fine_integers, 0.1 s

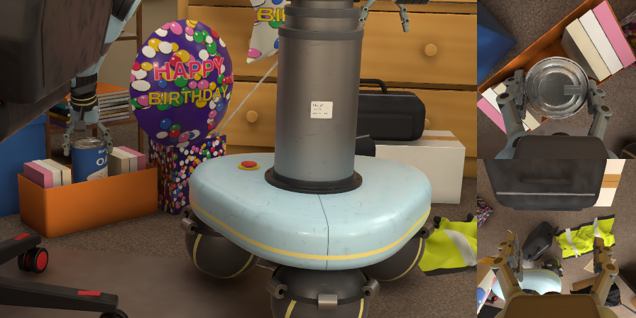R 629 -241 488, 0 0 -100, 0 -100 0, 104. L 448 535 185, 32 0 -95, 1 -100 0, 89. Camera -1488 171 725, 96 -1 -28, -1 -100 2
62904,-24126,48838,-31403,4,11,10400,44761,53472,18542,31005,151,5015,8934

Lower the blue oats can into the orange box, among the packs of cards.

62888,-24139,48819,-31397,4,7,10400,44731,53538,18440,31007,145,5028,7794
